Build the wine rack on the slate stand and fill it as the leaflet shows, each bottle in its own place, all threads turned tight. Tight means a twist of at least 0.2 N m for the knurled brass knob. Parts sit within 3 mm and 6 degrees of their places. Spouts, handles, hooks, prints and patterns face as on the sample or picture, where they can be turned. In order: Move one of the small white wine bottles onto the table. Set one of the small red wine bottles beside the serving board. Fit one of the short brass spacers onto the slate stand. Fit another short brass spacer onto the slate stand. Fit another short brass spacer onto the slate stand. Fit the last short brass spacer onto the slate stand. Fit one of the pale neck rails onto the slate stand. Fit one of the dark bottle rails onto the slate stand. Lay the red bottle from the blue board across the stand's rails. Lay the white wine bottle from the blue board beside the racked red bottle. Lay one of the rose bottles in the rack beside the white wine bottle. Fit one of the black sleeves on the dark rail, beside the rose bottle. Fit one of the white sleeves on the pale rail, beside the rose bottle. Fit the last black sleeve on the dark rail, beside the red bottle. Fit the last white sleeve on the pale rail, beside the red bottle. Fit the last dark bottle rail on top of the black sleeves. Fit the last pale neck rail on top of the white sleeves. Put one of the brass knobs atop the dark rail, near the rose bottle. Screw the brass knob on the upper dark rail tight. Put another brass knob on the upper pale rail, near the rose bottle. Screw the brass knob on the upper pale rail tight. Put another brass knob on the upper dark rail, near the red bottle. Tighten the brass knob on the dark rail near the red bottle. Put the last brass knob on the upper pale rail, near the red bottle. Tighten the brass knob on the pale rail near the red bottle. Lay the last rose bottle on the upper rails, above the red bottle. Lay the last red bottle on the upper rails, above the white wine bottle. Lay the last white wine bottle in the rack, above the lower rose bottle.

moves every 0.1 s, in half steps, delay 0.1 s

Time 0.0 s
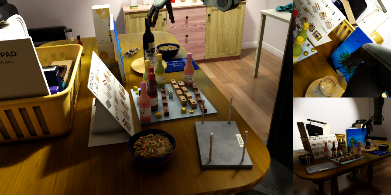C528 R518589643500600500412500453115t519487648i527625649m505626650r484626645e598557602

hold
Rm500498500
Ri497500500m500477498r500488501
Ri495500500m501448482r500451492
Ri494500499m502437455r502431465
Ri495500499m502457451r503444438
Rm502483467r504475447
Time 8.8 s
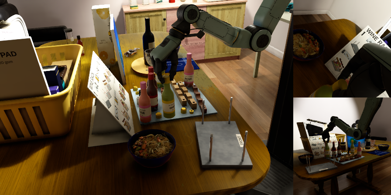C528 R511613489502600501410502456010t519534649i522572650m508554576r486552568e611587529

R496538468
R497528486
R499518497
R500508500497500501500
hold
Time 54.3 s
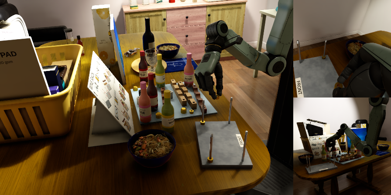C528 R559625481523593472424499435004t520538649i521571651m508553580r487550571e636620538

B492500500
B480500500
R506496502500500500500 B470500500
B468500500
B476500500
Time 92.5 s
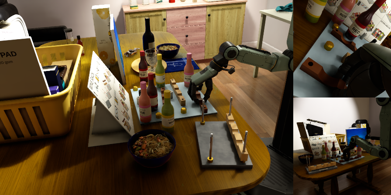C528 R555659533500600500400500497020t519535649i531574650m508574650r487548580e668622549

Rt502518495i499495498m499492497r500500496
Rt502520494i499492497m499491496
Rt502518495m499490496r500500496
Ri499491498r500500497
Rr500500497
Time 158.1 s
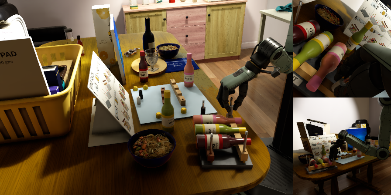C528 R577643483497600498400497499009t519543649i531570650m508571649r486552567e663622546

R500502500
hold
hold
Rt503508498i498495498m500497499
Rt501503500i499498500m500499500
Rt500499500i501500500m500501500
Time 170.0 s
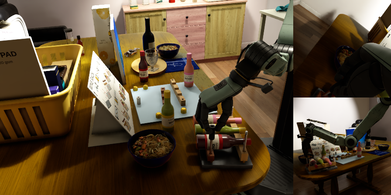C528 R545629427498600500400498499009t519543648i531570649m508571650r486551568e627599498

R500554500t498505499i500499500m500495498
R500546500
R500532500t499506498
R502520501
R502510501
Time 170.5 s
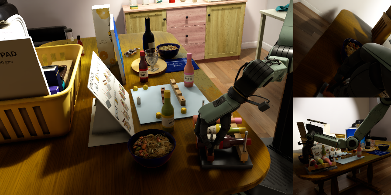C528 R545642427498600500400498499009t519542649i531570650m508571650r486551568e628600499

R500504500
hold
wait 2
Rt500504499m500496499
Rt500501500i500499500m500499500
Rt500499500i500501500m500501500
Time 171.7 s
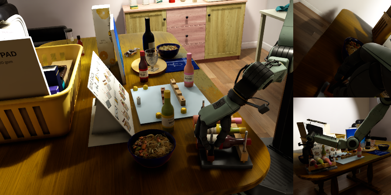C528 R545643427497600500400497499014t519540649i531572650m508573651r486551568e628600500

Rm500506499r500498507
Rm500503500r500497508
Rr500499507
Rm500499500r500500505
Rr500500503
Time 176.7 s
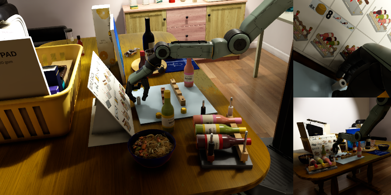C528 R480656539500600500400500498027t520533649i531579650m508579650r486548579e596594547

Rt500502500i500498500m500498500
Rt500506500i500495500m500495500
Rm500495500
Rt500505500i500495500m500495500
Rt500505500i500495500m500495500
Rt500504500i500495500m500495500
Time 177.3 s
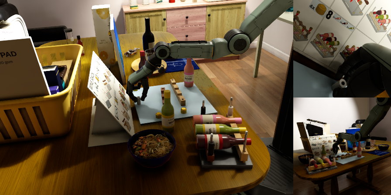C528 R480656539500600500400500498013t520540649i531572650m508572650r486548579e596594547

Rt500505500i500495500m500494500
Rt499500500i500494500m500500499
Rt500504498i499499499m500498498
Rt500509497i499499499m499496498r500500498
Rt501510497i499499499r500500496
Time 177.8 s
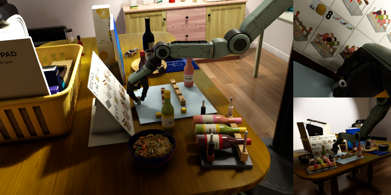C528 R480656539500600500400500498009t520541649i531569650m508570650r486548579e596594547

Rt501508498i499497499
Rr500500496
Rt500507498r500500497
Rr500500497
R501498498r500501497
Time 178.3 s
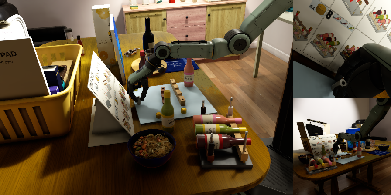C528 R480656539500600500400500498009t520542649i531570650m508570650r487548573e596594547

R507486494
R515472489r500501497
R532464474
R552460459500502500500
R565462447t500509498i499496499m500495498r500502499
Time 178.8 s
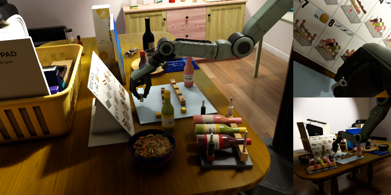C528 R487648533499600499400499499009t520542649i531570650m508570650r486550569e603600545

R572464441t500510497i499495498r500502499
R575466440r500501499
R576468438498500499500
R576468438
R576468436
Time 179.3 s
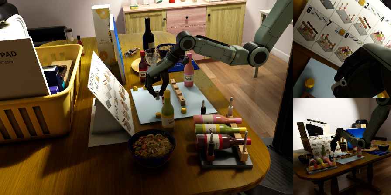C528 R508638517498600499400498500008t520542649i530569650m508570650r486551568e619610539

R573470433
R572470432
R569472429
R567474426500500500500
R564474425
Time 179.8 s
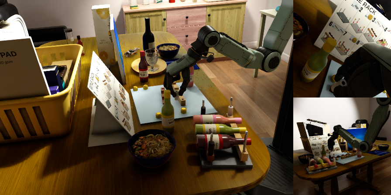C528 R525631500498600499400498500008t520542648i530569650m508570650r486551568e627613535

R563474422499500497500
R562476419
R561478417
R557480415
R554482416
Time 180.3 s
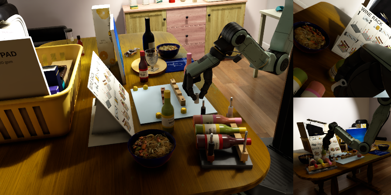C528 R544624475498600499400498500008t520542648i530569650m508570650r486551568e634613525

R555484415501500498500
R553486414
R551486413501498498500
R551488413
R551490413
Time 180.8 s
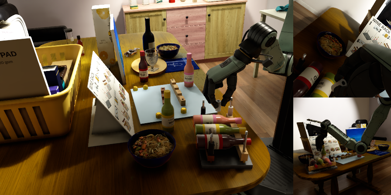C528 R559620451498600500400498499008t520542648i530569650m508570650r486551568e636610512

R551490415500500496500
R546494420
R540500430501498498500
R528508453
R518512473
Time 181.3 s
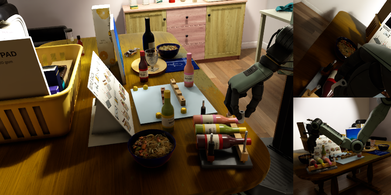C528 R571619432500600501400500499008t520542648i530569650m508570650r486551568e638605501

R507508488t499508498
Rt499506498i500497499m500496498
hold
R500500500
R501500498
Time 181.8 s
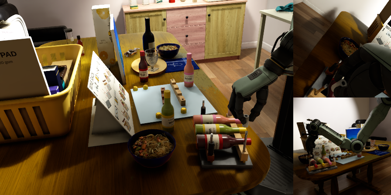C528 R572620430500600500400500499009t519542648i531569650m508570650r486551568e639605500

R502502486501500503500
R502504475504500506500
R501506477t500508498i499497499
R502512486503500503500
R500514496
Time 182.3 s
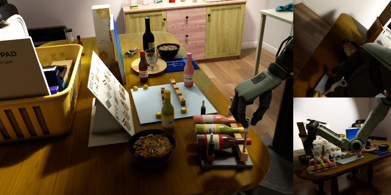C528 R572622425497600503400497499009t519542649i531569650m508570650r486551568e639603497

R500516500m500495498
R500526500
R500540500
R500552500
R500560500
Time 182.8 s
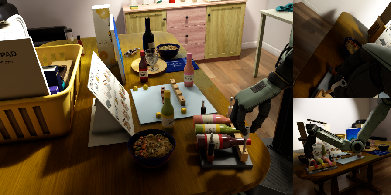C528 R572632425497600503400497499009t519542649i531569650m508570650r486551568e641605500

R500554500
R499546502t500509498i499496499
R500532500
R500520500
R500510500
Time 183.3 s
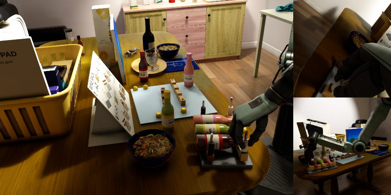C528 R572643425497600503400497499008t519542649i531569650m508570650r486551568e642607502

hold
hold
hold
Rt500506498i500497499m500497499
Rt500501500i500499500m500499500
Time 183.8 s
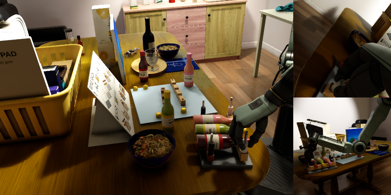C528 R572643425497600503400497499009t519542649i531569650m508570650r486551568e642607503

Rt500499500i500501500m500501500
hold
Rt500499500i500501500m500501500
Ri500501500m500501500
Rt500496500i500504500m500504500
Rt500493500i500508500m500508500r500498504
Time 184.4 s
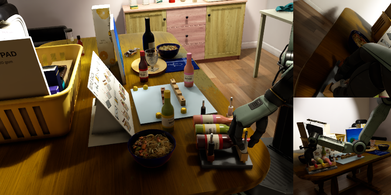C528 R572643425497600503400497499014t519539649i531572650m508573650r486551568e642607503

Rt500495500m500506500r500497507
Rm500502500r500497508
Ri500501500r500499507
hold
Rr500501503
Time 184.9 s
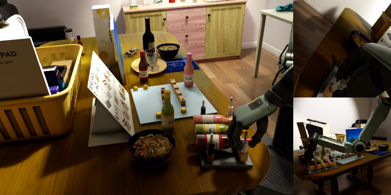C528 R572643425497600503400497499025t519534649i531578650m508578650r487548578e642607503

hold
Rr500500501
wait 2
R500482500
R500460500
R499440502
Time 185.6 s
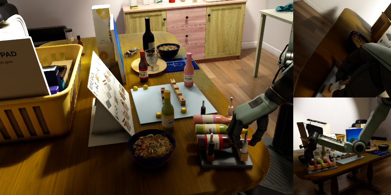C528 R572640425497600503400497499025t519534649i531578650m508578650r487548580e642607502

R497430507
R481438529
R465458557501500498500t501499500m500501500
R454476578499500497500t501498500i500502500m500503500
R448486589
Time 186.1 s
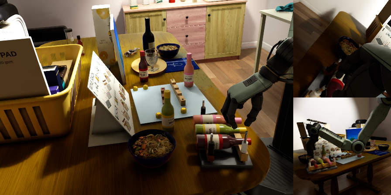C528 R565625436497600502400497499027t520533649i531579650m508579650r487548580e638607505

R445492590
R445494590500502500500
R447498591
R446500592
R446502592500500500500
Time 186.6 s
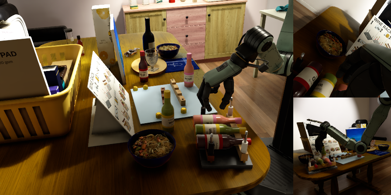C528 R552624459498600501400498499029t520532649i531580650m508581650r487548580e635611515

R447504591
R449508591
R449512591500502500500
R447516591
R448520589500500500500
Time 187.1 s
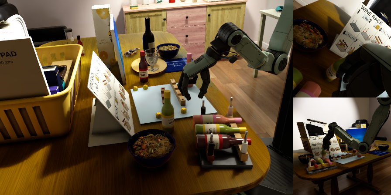C528 R536626487498600501400498500029t520532649i531580650m508581650r487548580e631613529

R447524586
R447528586
R447532586500500500500
R446534584
R445536581
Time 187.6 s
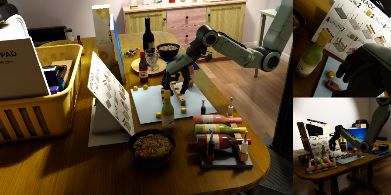C528 R521635512500600500400500499029t520532649i531580650m508581650r487548580e626613538

R445538579500500500500
R450540572
R458542558
R474538537
R486530518
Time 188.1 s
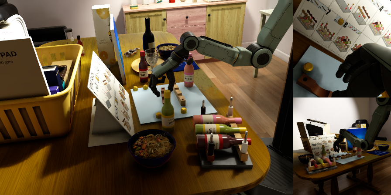C528 R509646529500600500400500499030t520532649i531580650m508581650r487548580e621611544

R496516505
R500504500
R501500498500500500500
hold
R501502498
R509514499
R517526501
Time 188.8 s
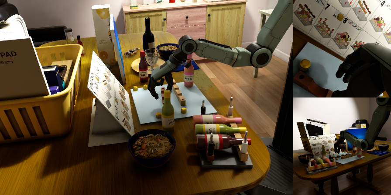C528 R508649530500600500400500499030t520532649i531580650m508581650r487548580e622612544

R517534501
R513538499
R507536499
R502530501
R500516500
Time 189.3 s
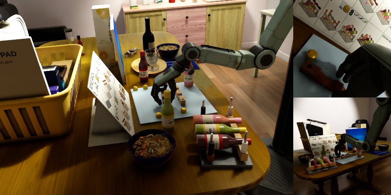C528 R512658530500600500400500499030t520532649i531580650m508581650r487548580e626614545

hold
hold
Rt500504500i500498500m500497500
Rt500507500i500495500m500494500
Rt500507500i500495500
Rt500506500i500494500m500494500
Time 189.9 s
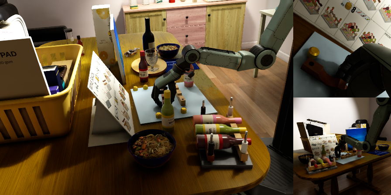C528 R512659530500600500400500499021t520537649i531577650m508577650r487548580e626614545

Rt500502499i500499500m500498499
Rt500509497i499496499m500496498r500500499
Rt501517495i499493498m500493497r500500496
Rt502521493i498491497m499491496
Rt502519494r500500496
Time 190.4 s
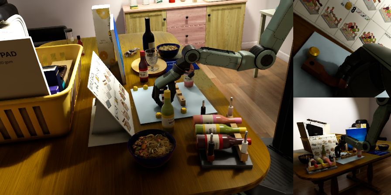C528 R512659530500600500400500499017t520539649i531575650m508575650r487548577e626614545

Rt502520494i498490497m499489496r500500497
Rt502519494r500500497
Rm500490496r500501497
hold
R502496501r500501497
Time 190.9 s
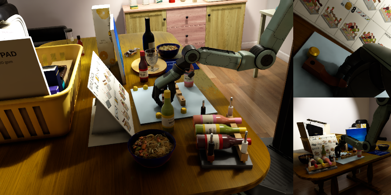C528 R512659530500600500400500499017t520539649i530575650m508575650r487549572e626614545

R503480497
R506462492r500501497
R519446475
R534438456
R546440437i499490497r500501499
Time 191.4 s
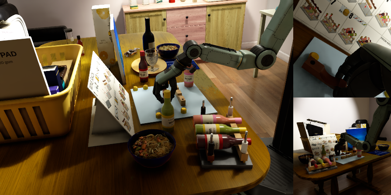C528 R515650526500600500400500499016t520539649i530575650m508575650r486551568e628614543

R551446424500502500500
R552454416
R549458412500502500500
R544460410500502500500
R539462406498502499500
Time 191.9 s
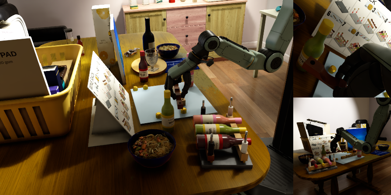C528 R528636504498600500400498501016t520539649i531575650m508575650r486551567e633615536

R533464401499504497500
R529468399501504498500
R523472397
R520476396501502498500
R518478395499504497500
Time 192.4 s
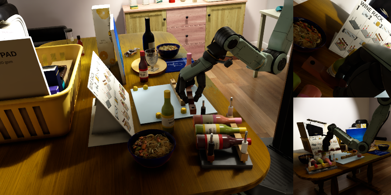C528 R536627476499600500400499504016t520539649i531575650m508575650r486551567e629611522

R515482396
R513488401500502500500
R510494413500502500500
R506504440498502499500
R504512465
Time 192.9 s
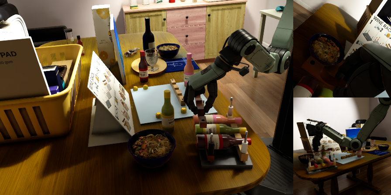C528 R540624450500600500400500507016t520539649i531575650m508575650r486551567e625603507

R502510484
R500502496500500500500
R499498502
hold
hold
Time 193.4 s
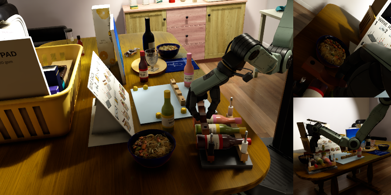C528 R540626447500600500400500507016t520539649i531575650m508575650r486551567e625603506

hold
R513502501501498503500
R524504504503498503500
R526506504503498503500
R521508502
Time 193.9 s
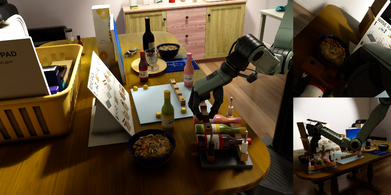C528 R544627447498600501400498506016t520539649i531575650m508575650r486551567e629605508

R511510500
R504514502
R500514500
R500512500
R500506500502500501500
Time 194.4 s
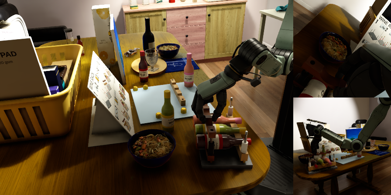C528 R546630447498600501400498506016t520539649i531575650m508575650r486551567e630606509

hold
hold
R500514500
R500528500
R499528502
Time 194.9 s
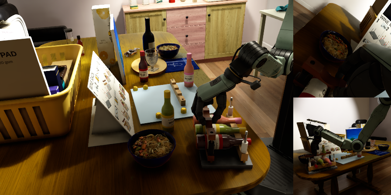C528 R546634447498600502400497506016t520539649i531575650m508575650r486551567e631607509

R499522502t501519494
R502512501
hold
hold
hold
hold
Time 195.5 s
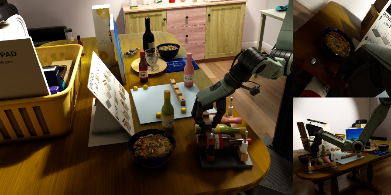C528 R546637448498600502400497506016t520539649i531575650m508575650r486551567e632608510

R500502500t500510497i500495498m500495498
Rt500499500i500499500m500499500
Ri500501500m500501500
hold
Rt500500499i500501500m500501500
Rt500499500i500501500m500501500
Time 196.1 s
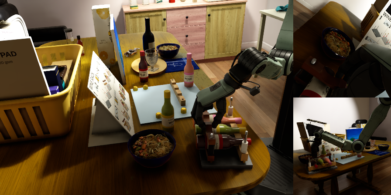C528 R546637448498600502400497506021t520537649i531577650m508577650r486551567e632608510

Rt500495500i500505500m500505500r500500501
Rt500493500i500505500r500498506
Rt500496500i500503500r500499506
Rr500499507
Ri500499500r500499506
Rr500499505
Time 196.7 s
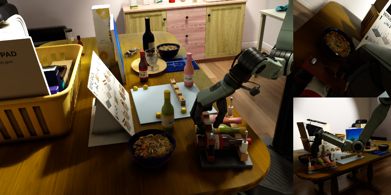C528 R546637448498600502400497506031t519531649i531581650m508581650r487550575e632608510

Rm500499500r500499503
hold
hold
R500482500
R498466506
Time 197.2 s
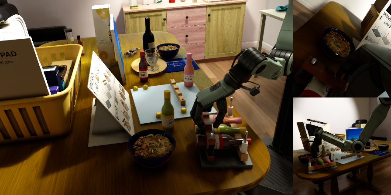C528 R546636448498600502400497506030t519531649i531581650m508580650r487548579e631607510

R490460528498498499500
R483466556
R476474579501496498500
R472482592501494498500
R473488597
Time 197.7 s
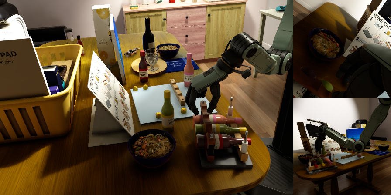C528 R541627464498600501400498503030t519531649i531580650m508580650r487548579e630610517

R475494598500496500500
R476498598500494500500
R478502599500494500500
R480508600500496500500
R483512599500496500500
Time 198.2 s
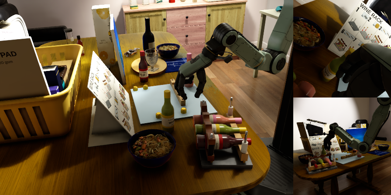C528 R534627492499600500400499498030t519531649i531580650m508580650r487548579e631614531

R485514598501496498500
R487516599501496498500
R487520599500496500500
R487522599500496500500
R488524597500496500500
